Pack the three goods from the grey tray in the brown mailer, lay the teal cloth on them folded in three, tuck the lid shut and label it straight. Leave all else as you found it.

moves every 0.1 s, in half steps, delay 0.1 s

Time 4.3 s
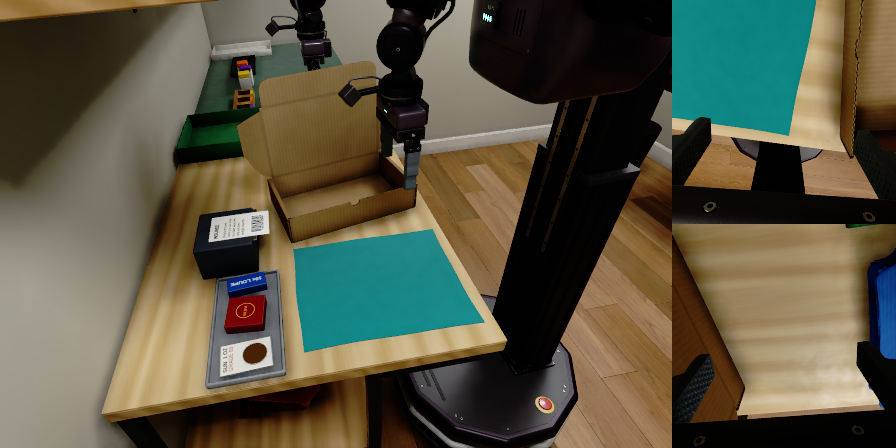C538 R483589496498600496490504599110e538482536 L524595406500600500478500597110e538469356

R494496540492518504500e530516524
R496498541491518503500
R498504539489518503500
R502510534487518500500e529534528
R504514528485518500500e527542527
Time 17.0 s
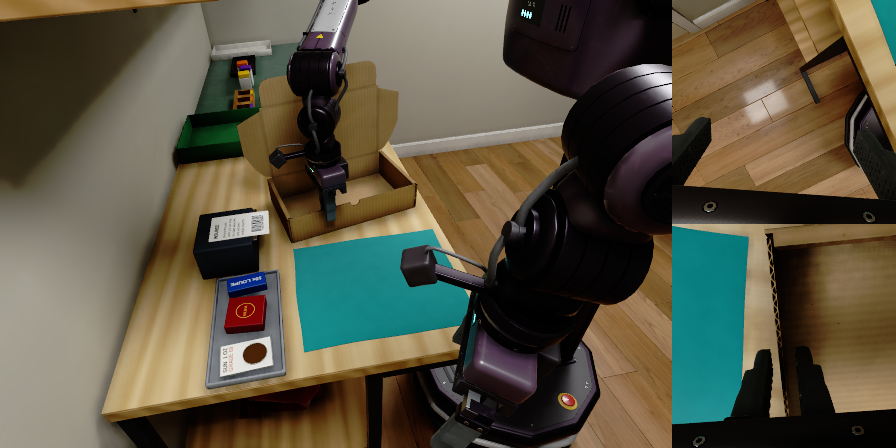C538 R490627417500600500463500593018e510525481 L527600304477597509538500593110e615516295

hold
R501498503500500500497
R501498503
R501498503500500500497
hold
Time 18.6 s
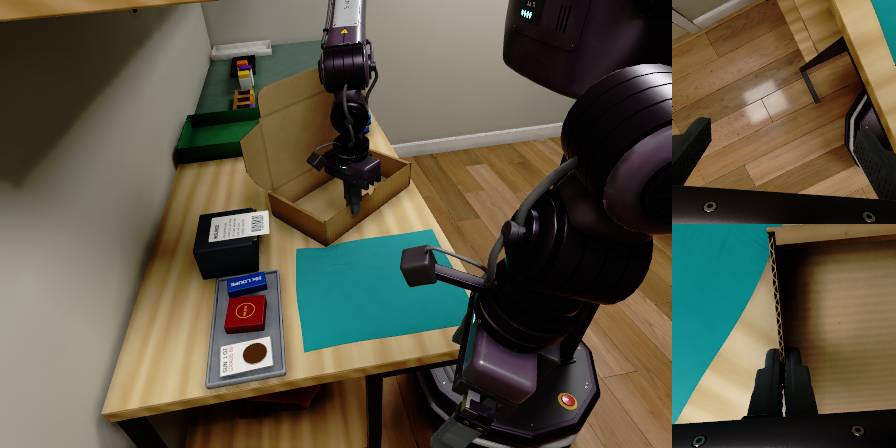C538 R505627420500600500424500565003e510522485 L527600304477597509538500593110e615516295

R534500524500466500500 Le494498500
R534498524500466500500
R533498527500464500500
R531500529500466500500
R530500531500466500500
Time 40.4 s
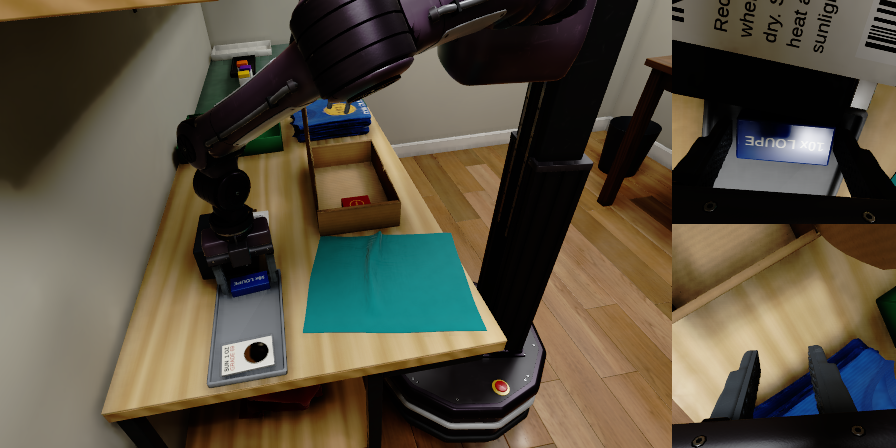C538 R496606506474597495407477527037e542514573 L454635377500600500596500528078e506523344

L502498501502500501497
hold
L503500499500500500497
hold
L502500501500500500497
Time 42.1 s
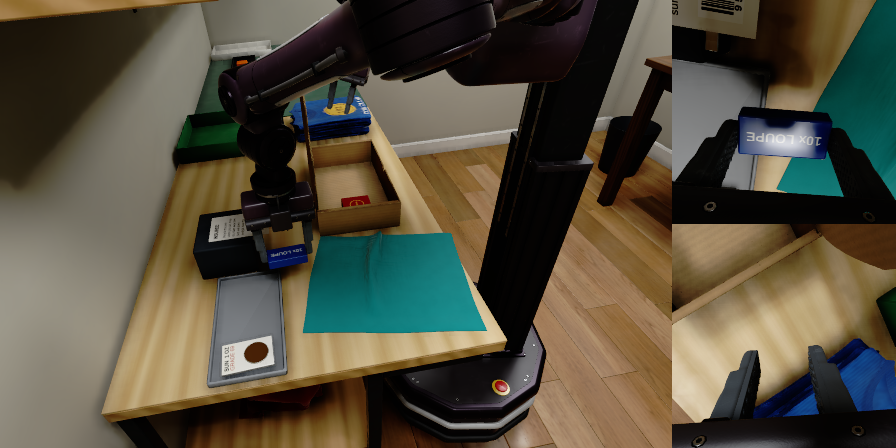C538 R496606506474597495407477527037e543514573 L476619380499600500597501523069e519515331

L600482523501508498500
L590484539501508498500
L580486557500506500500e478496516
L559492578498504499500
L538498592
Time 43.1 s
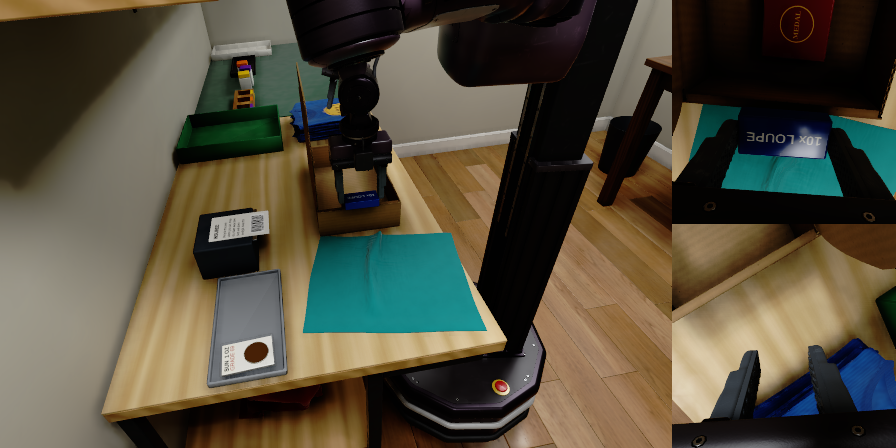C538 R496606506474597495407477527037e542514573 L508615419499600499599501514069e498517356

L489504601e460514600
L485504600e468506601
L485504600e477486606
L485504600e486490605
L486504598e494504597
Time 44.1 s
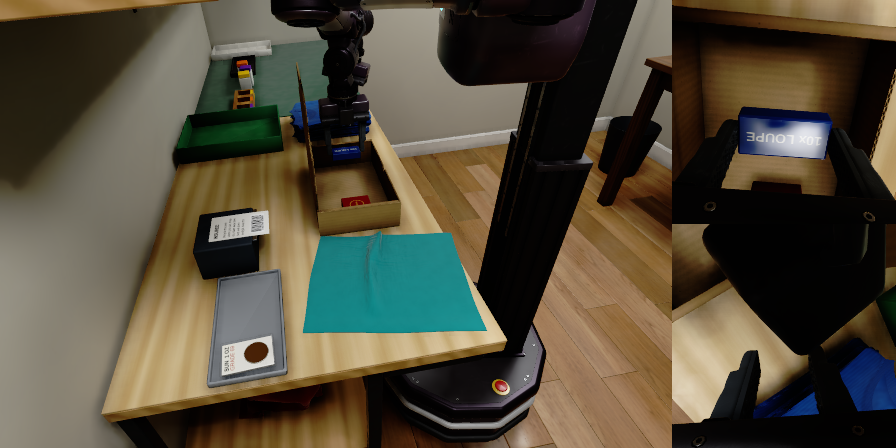C538 R496606506474597495407477527037e542514573 L500618472500600499599500514069e492520406

hold
hold
hold
L501524498
L503552499
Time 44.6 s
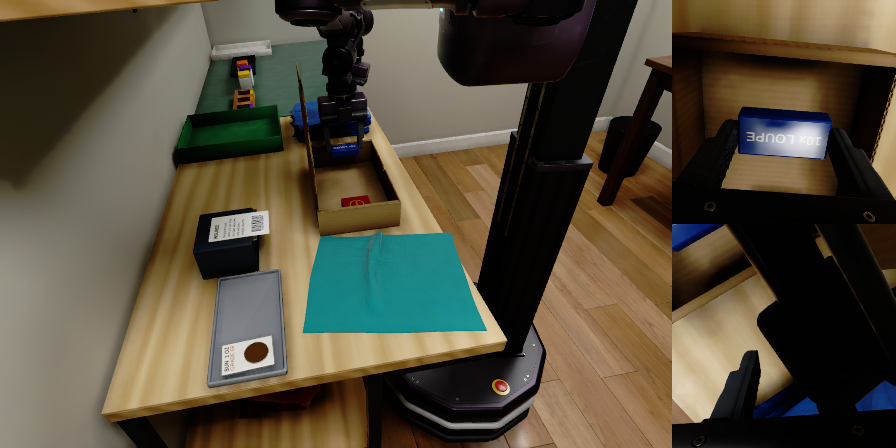C538 R496606506474597495407477527037e542514573 L500618474500600500599500514069e492520406

L503562497
L501560496500502500500
L501550496
L503536499500500500511
L501518498
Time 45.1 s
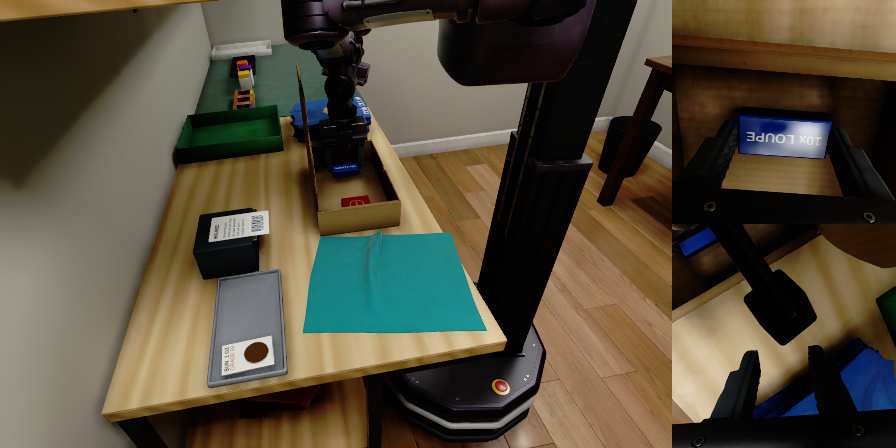C538 R496606506474597495407477527037e542514573 L500634474500600500599500513069e494530409

hold
hold
hold
hold
hold
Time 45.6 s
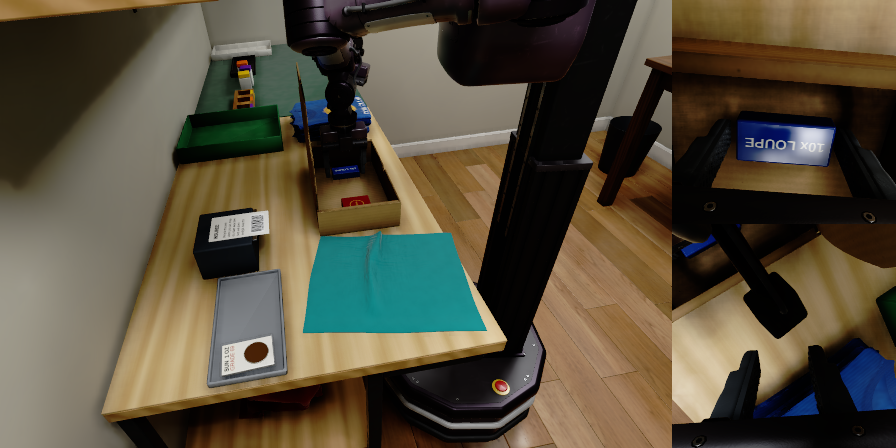C538 R496606506474597495407477527037e542514573 L500636474500600499599500513080e494530410

hold
L503470499e497478497
L503438497e493460489
L504416487e490452478
L508410473501498498500e489450463
L512434441
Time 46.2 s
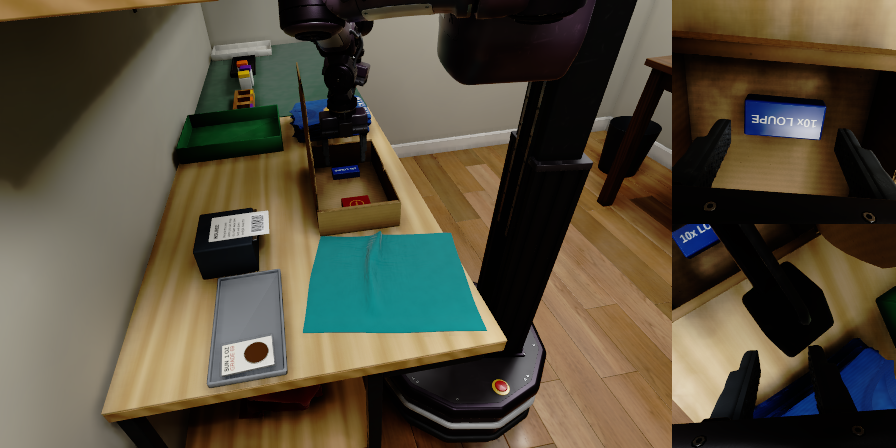C538 R496606506474597495407477527037e542513573 L500621472500600500599500514080e492520404

L517468407500500500500
L520488391
L521496389
L520498391e511484401
L519498393
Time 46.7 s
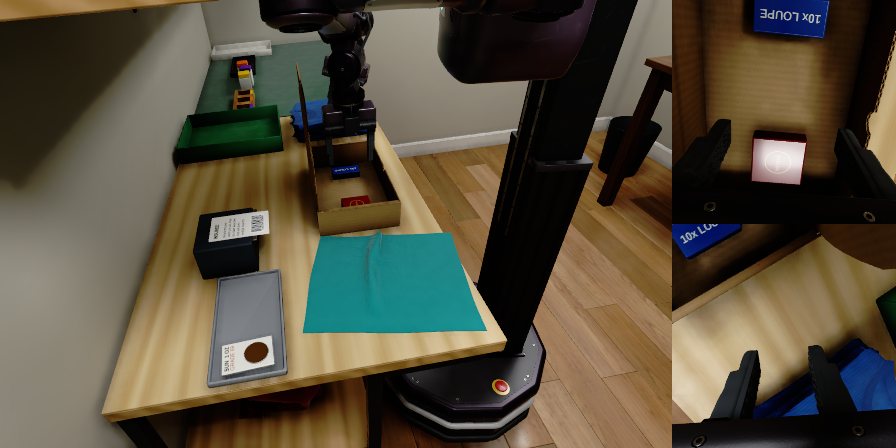C538 R496606506474597495407477527037e542514573 L504614446500600500599500514080e492516377

L519498393
L518498390500500500503
L512498389
L504498388500500500506e565482395
L497498390e580484395
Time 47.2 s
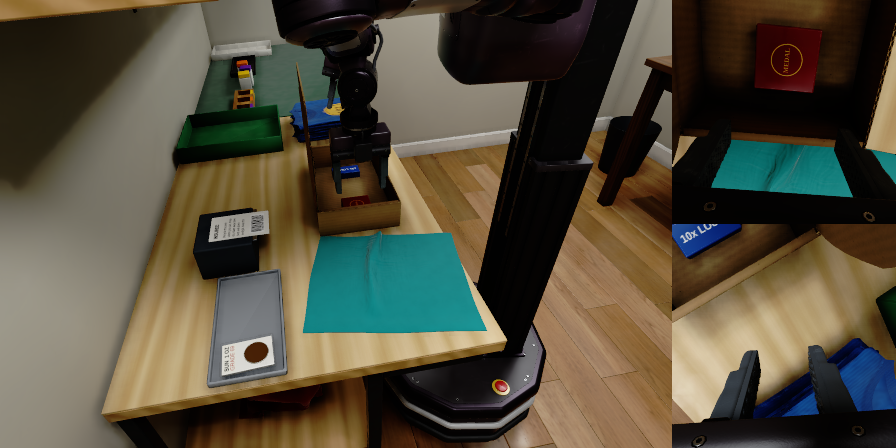C538 R496606506474597495407477527037e542514573 L508614419500600501599500514080e501514352

L490496392498498499505e587494404
L481496393e595502413
L473500395e594502427
L461504399500498500500e582510448
L448506406e567520462
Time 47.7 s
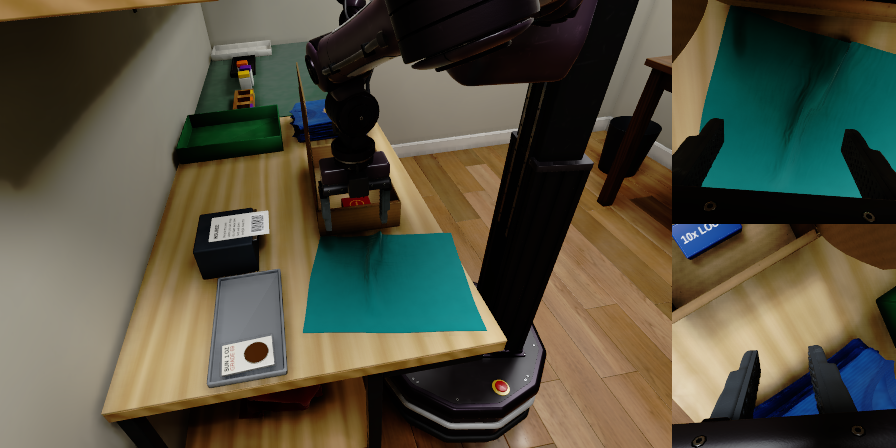C538 R496606506474597495407477527037e542514573 L502614386500600501599500515091e530513323

L440510412498498499500
L431512419498496499500
L426512422
L426512424499496502500
L426512424499496502500
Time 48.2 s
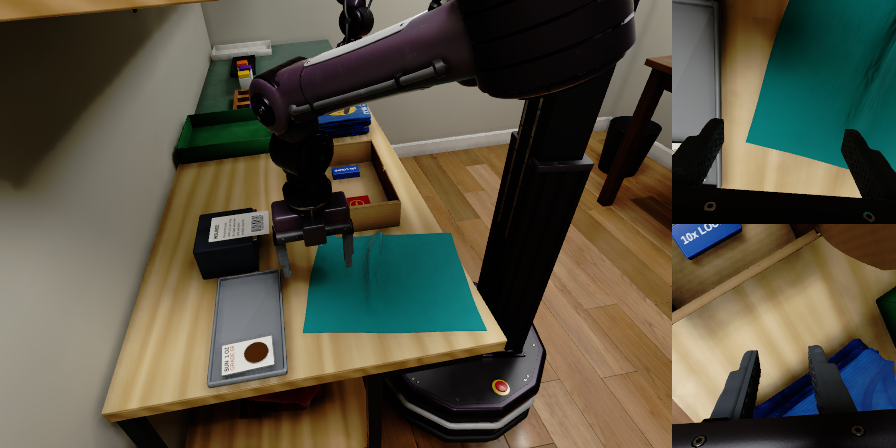C538 R496606506474597495407477527037e542514573 L486617365501600501598499517091e535515321

L426512424e462496519
L427512426499496502500e460496521
L430512429e456504526
L446510445e461504523
L463504463499498502500
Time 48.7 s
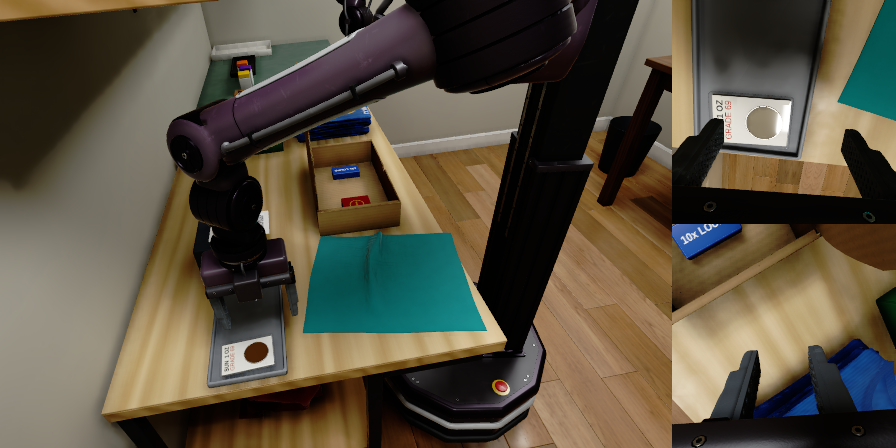C538 R496606506475597495407477527037e543514573 L463621342501600501598499521091e525515326

L483500480
hold
hold
hold
hold
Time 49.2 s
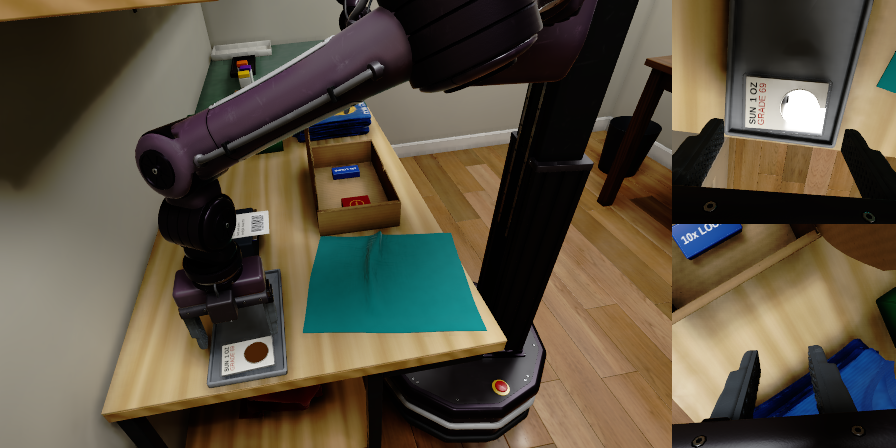C538 R496606506474597495407477527037e543514573 L459622338500600501598500521091e524515327

hold
L503498503
hold
hold
hold
L501520504
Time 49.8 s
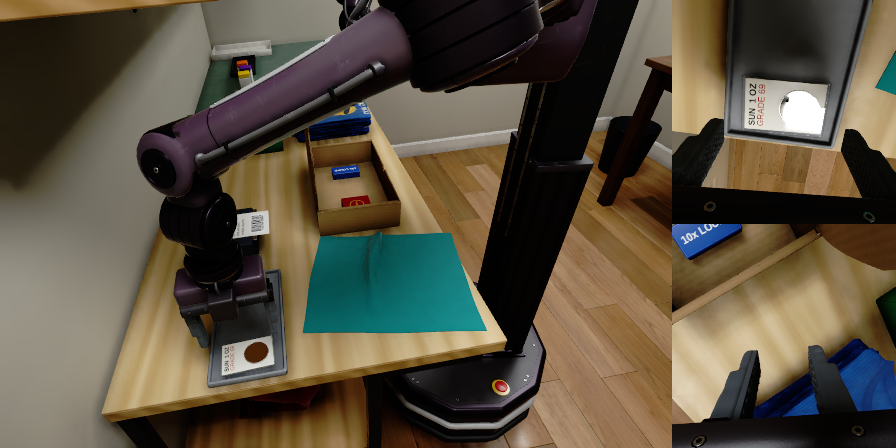C538 R496606506474597495407477527037e542514573 L459621339500600501598500522091e524515327

L500542506498500499500
L501546504
L501540503
L503536503
L502530501
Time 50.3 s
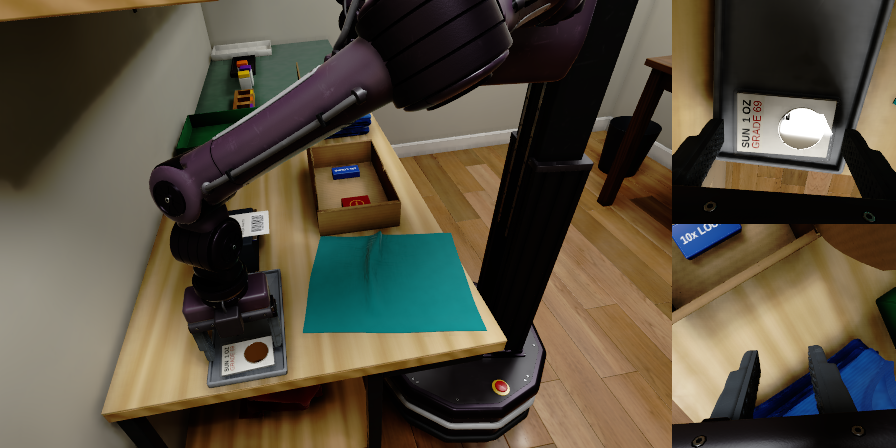C538 R496606506474597495407477527037e542514573 L459632340500600500598500522091e520520330

L502516501
hold
L502506501500502500496
hold
hold
hold
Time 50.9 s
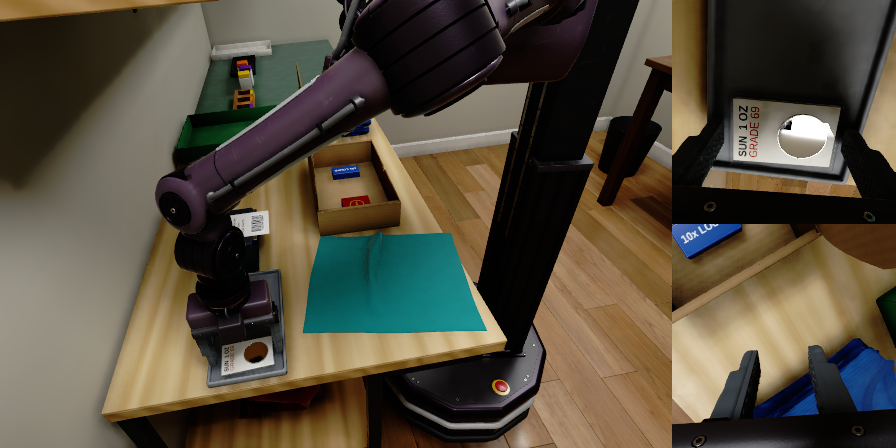C538 R496606506474597495407477527037e542514573 L459635340500600500598500521090e519522331

L504506501501500498496
hold
L504504501501500498496
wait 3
L504476501
L509450505
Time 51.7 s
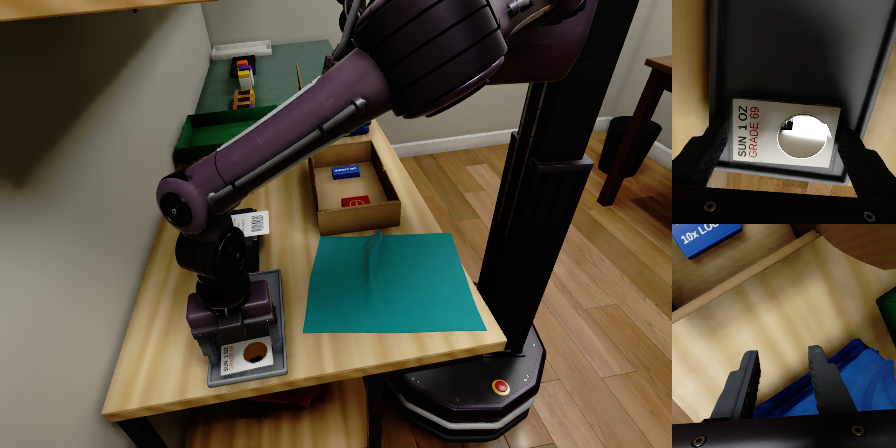C538 R496606506474597495407477527037e542514573 L459634340500600500598500521085e520521330

L522438522500502500500
L545442542
L565458559500502500500
L574474570501504498500
L575482574
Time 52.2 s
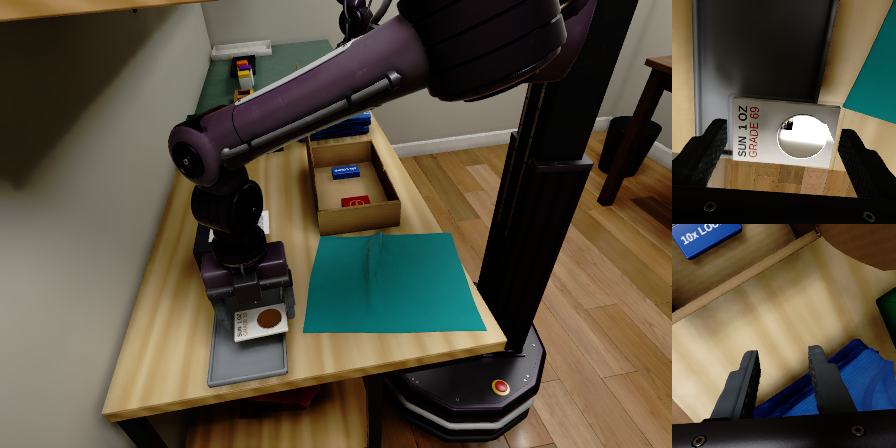C538 R497606506474597495407477527037e543514573 L470621350500600500598500520085e531516323

L575484574501502498500
L575484574501504498500
L577484575
L577484575500504500500e497494503
L572484577
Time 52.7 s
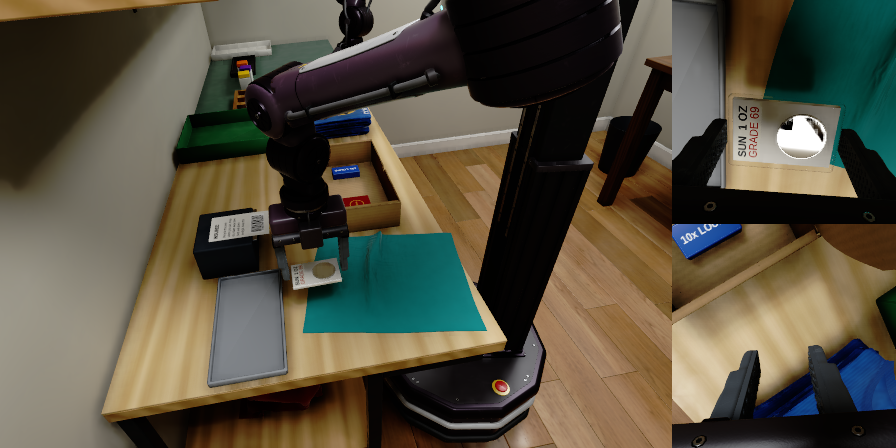C538 R496606506474597495407477527037e542514573 L489617369501600500599499517085e535517321

L564486583501502498500
L555492591501504498500
L541496597
L531498600
L524500604e404502583
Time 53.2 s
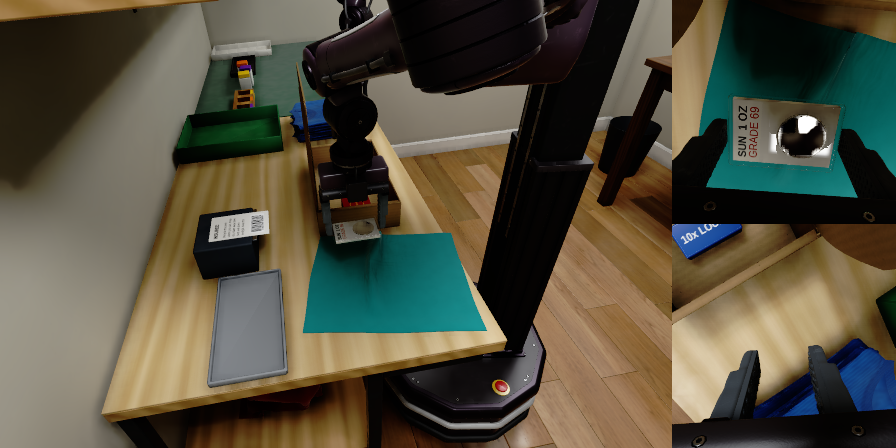C538 R496606506474597495407477527037e542515573 L505614393501600499599499514085e522516328

L515502605e409506595
L507504605e419510602
L500506605502502501500e431512604
L494506605
L488506603
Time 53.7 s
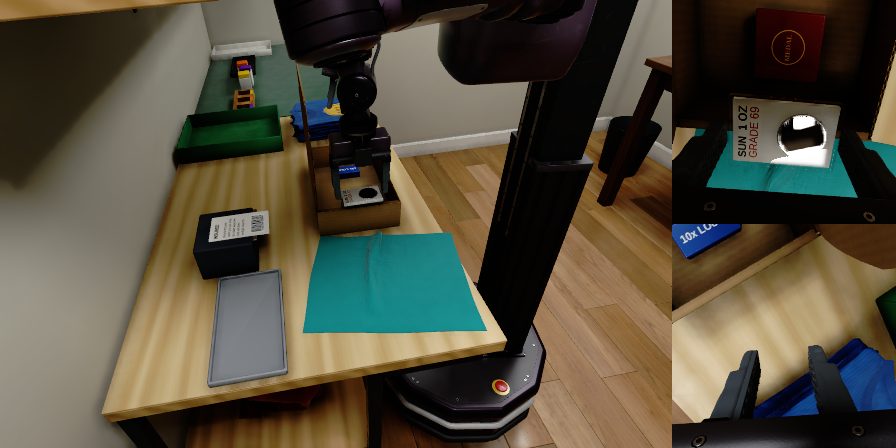C538 R496606506474597495407477527037e542514573 L508616425501600500599499513085e496519361

L484506602
L486508598e477500600
L487506580e486484590
L491502556e493484561
L496500526
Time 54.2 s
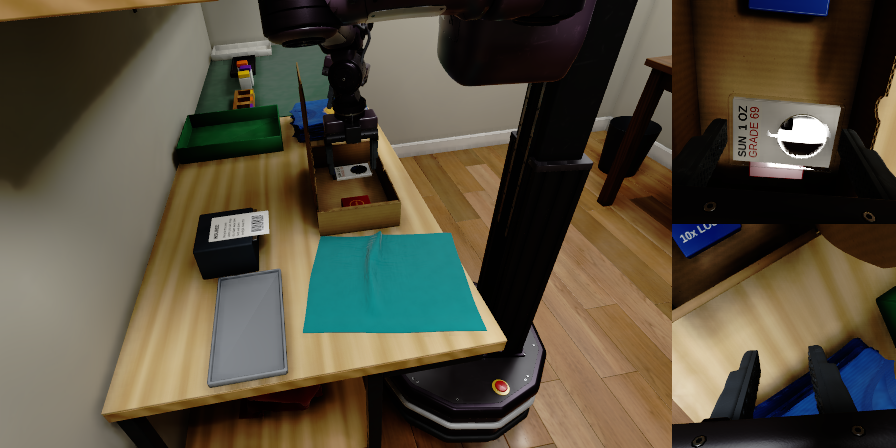C538 R496606506474597495407477527037e542514573 L504618451501600499599499513085e490519386

L500498506
hold
hold
hold
L503500499
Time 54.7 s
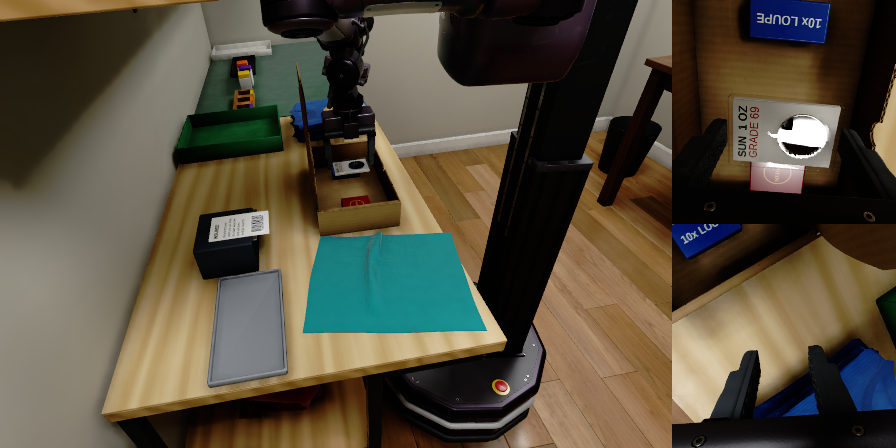C538 R496606506474597495407477527037e542514573 L503618453501600500599499513085e490519387

L501500496
L502500494
hold
hold
hold
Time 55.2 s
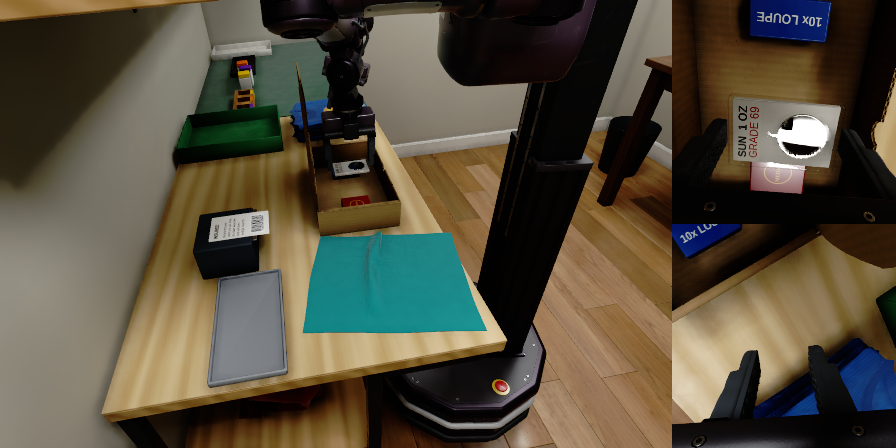C538 R496606506474597495407477527037e542514573 L503618453501600500599499513085e490519387

L501524498
L501550498
L501560498499498502500
L501558498501498503500
L503548499
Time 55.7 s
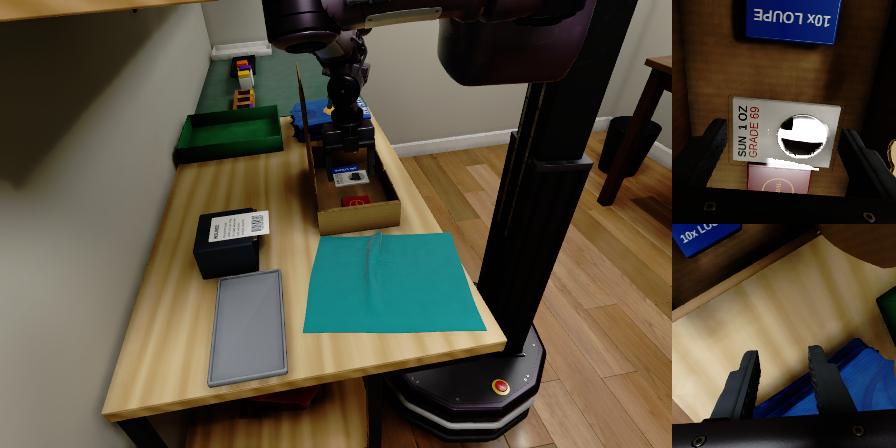C538 R496606506474597495407477527037e542514573 L503627453501600499599499514085e491525389

L501534498500500500511
L503516499500500500500
hold
hold
hold
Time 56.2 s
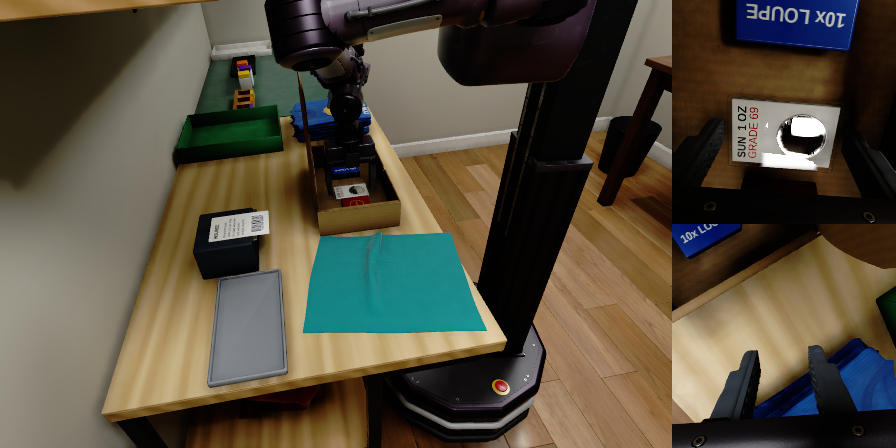C538 R496606506474597495407477527037e542514573 L503635453500600500599500514096e491530390

hold
hold
hold
L501496498
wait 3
L503478497
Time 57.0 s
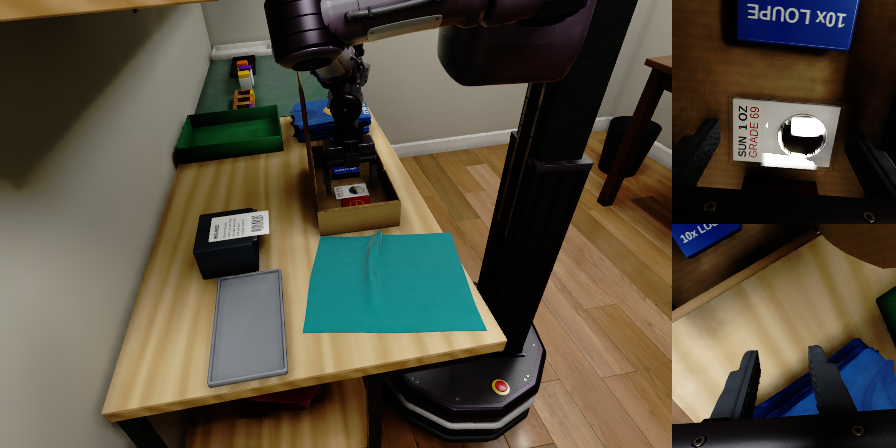C538 R496606506474597495407477527037e542514573 L503635453500600500599500514096e491529390

L503456499e496470492
L503434499e496458492
L503422499e497452491
L501432498
L503450499
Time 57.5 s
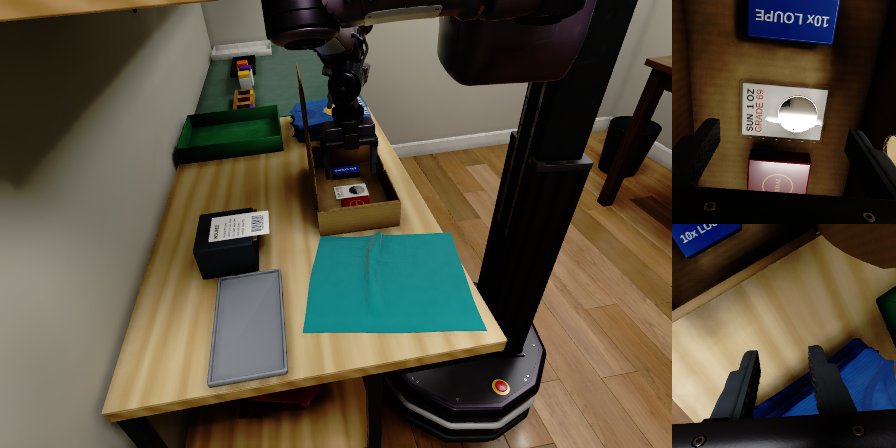C538 R496606506474597495407477527037e542514573 L503622453500600500599500514096e490521387

L503472497
L501490498
hold
hold
hold
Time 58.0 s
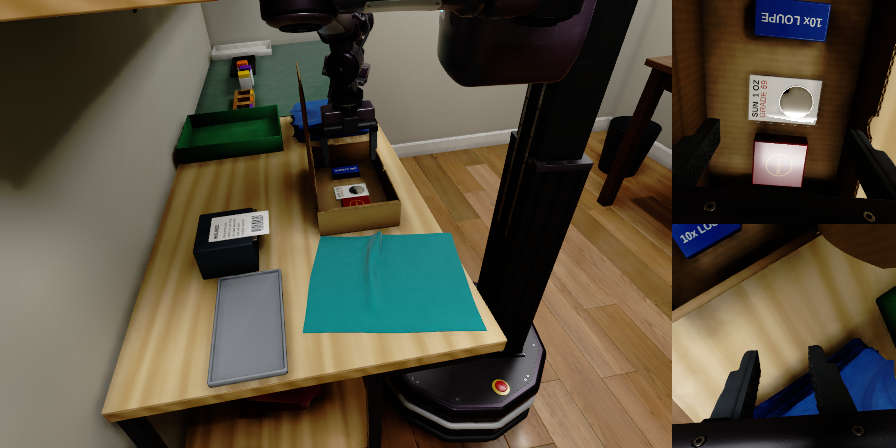C538 R496606506474597495407477527037e542514573 L503615453500600500599500514096e491517386

hold
B497501501
B487504505
B474509511
L510496495 B462514516
B452517519
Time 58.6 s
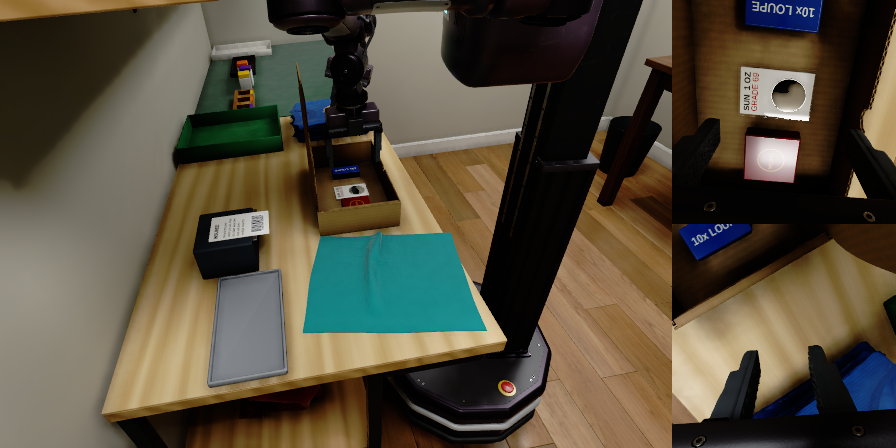C538 R500606503475597495406477526037e546514570 L507615450501600500599499516096e497517383

L506498494501500503500 B446518521
B444519522
L499500502 B446518522
L497500503 B451516520
B460513516
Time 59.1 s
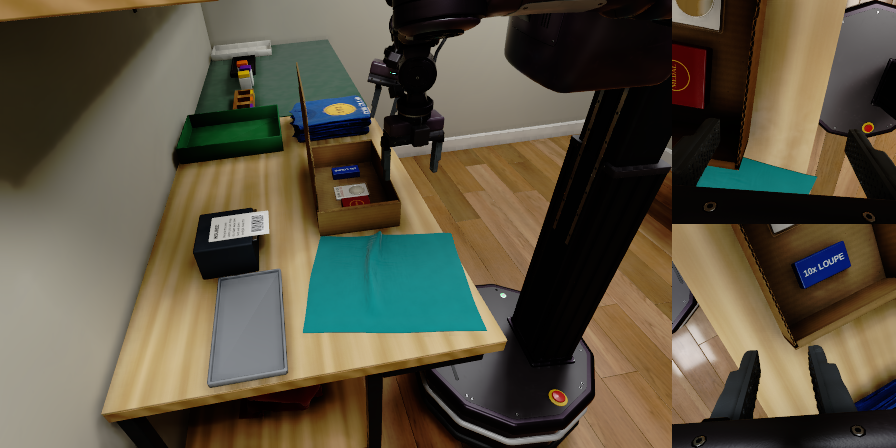C538 R529606484475597493404476517037e569514555 L541615432500600500597500524096e538517364

B472510512
B484506507
hold
hold
hold
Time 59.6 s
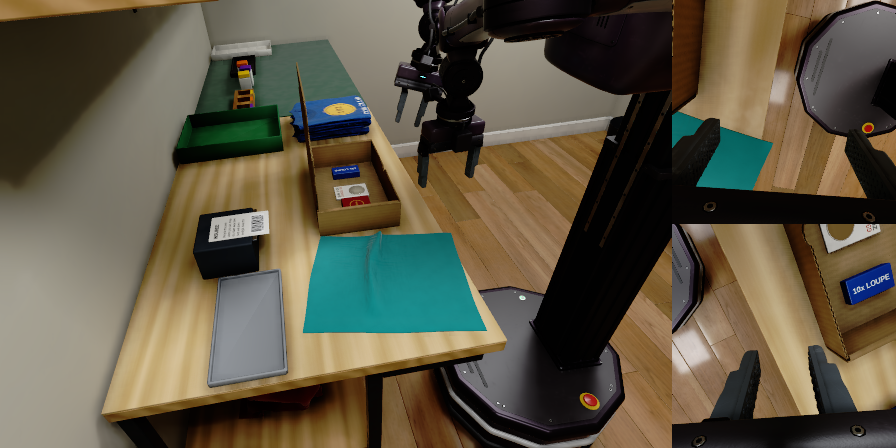C538 R539606479475597492404476514037e574514552 L552615427500600500596500527096e549517360

hold
hold
hold
hold
hold
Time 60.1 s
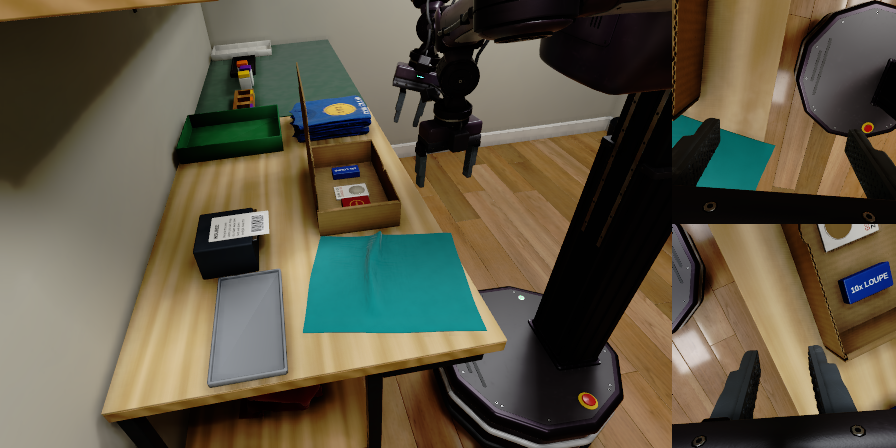C538 R538606479475597492404477515037e574514552 L552615427500600500596500527096e548517360

hold
hold
R502500482501500498500 L497498478500504500494
R499502462501498496500 L490496453500510500500
R495504436504496495500 L481496427500516500500
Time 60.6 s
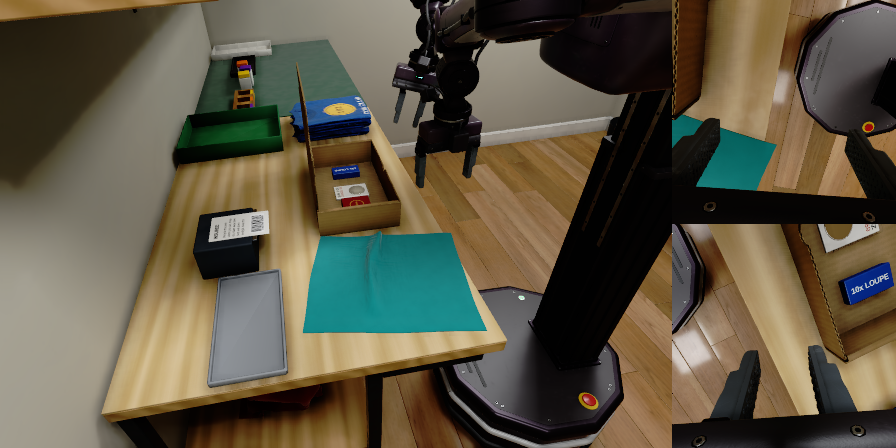C538 R538606478476597492404477515037e572514551 L551615426500600500597500526096e549517358

R492506413504496493500 L476496411500518500494
R491508403503496490500e399486396 L473496405500520500494
R492510401503494490500e414492393 L474498404500522500494
R494510401502494492500e429496387 L475502406500520500494
R495510402503494490500e443502389 L477506407500518500494
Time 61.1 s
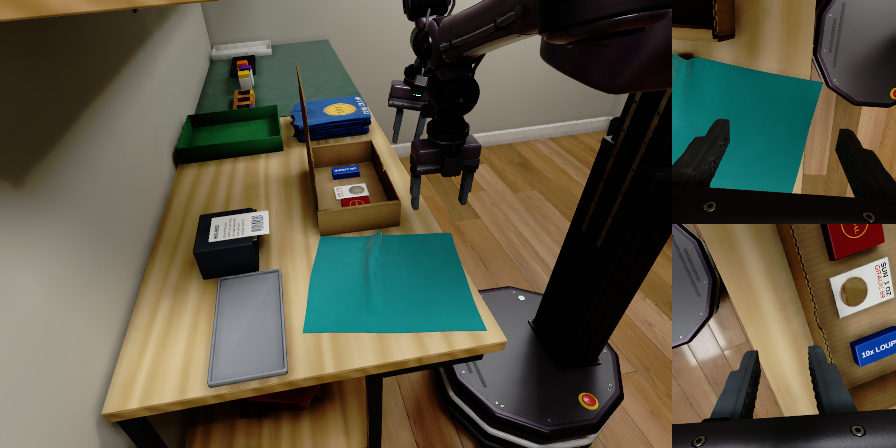C538 R535608455483598494402484510037e546510526 L544614402500600500600500509082e556512337

R494508401503494490500 L475510408500510500494e541490444
R492508401502494492500 L473516407500504500494
R490510400502494492500 L473522407499500502494
R489510402503496490500 L475526408499500502494
R491512403503496490500 L474526410500500500494e537522463
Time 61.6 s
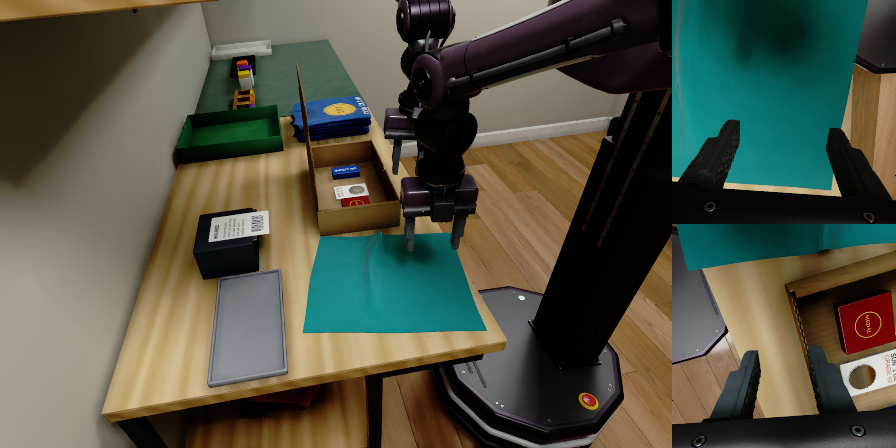C538 R532612427492600497400493504037e534512496 L536618376500600500600500500066e569511321

R494520408503494490500 L477530415498500499494e530528472
R495536431502494494500 L482540431498500499494e515528486
R495552456501498498500 L487548454499500502494e504532493
R497564482500500500500 L493550481499500502494
R499568497 L499546497499500502494e494534506
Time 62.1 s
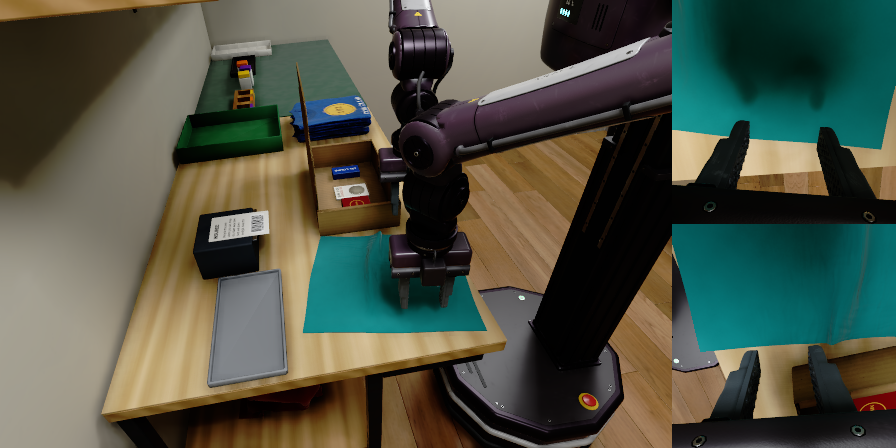C538 R530620405500600500400500500037e534520472 L530629355500600501600500500052e576518314

R501562503 L501534503500500500494
R501552503 L501522503500500500494
R503538503 L503510503499500502494
R501524503 L504504501500500500494
R499510502 L504504501500500500490
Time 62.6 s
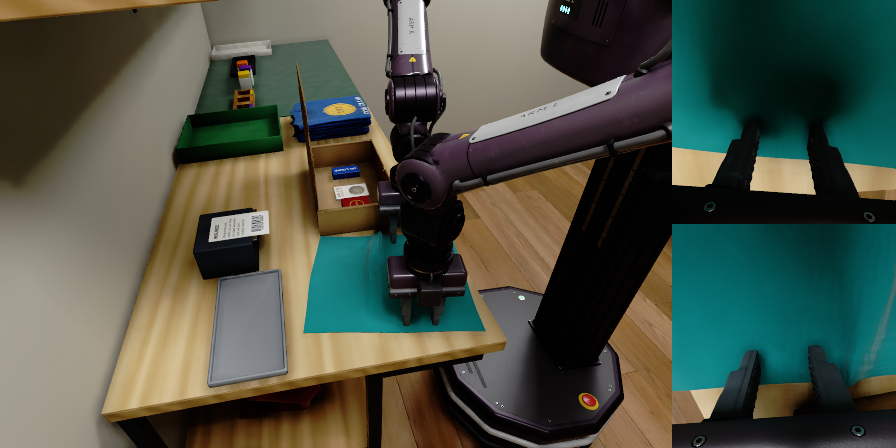C538 R530636404500600500400500500037e536529468 L529637355499600500600501500037e575523315

hold
R501502503500500500497 L504504501500498500509
R501502503500500500508
hold
hold
